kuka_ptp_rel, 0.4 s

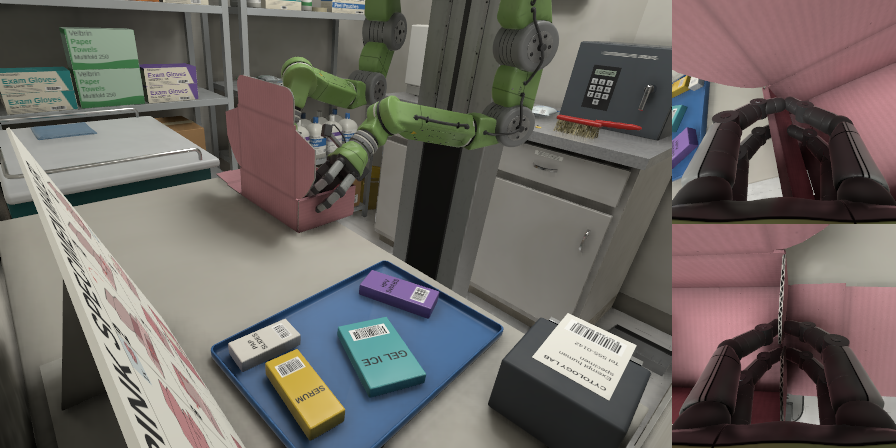R joints -13 -25 38 93 148 99 -109, 478 -109 908, 40 7 -91, 5 -100 -5, 0, tips 20 -7 146, 18 5 145, -18 7 145, -18 -6 146. L joints -25 -23 10 112 135 60 -99, 503 105 938, 82 3 -57, -23 -89 -39, 0, tips 18 6 144, 18 -6 140, -18 -12 147, -18 11 144. Torso joints 807. Base. Camera 968 709 1279, -59 -67 -46, -77 64 5

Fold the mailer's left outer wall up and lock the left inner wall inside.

R: PTP_REL {A1 -0.01, A2 0.11, A3 0.02, A4 -0.10, A5 -0.05, A6 0.09, A7 -0.03}
L: PTP_REL {A1 0.17, A2 0.33, A3 -0.58, A4 -1.06, A5 0.12, A6 -1.46, A7 1.03}
L: SET_thumb({thumb_x 0.0, thumb_y -10.8, thumb_z -5.8})
L: SET_index({index_x 0.0, index_y 14.3, index_z -7.5})
L: SET_middle({middle_x 0.0, middle_y 13.7, middle_z -9.1})
L: SET_ring({ring_x 0.0, ring_y -14.4, ring_z -7.6})
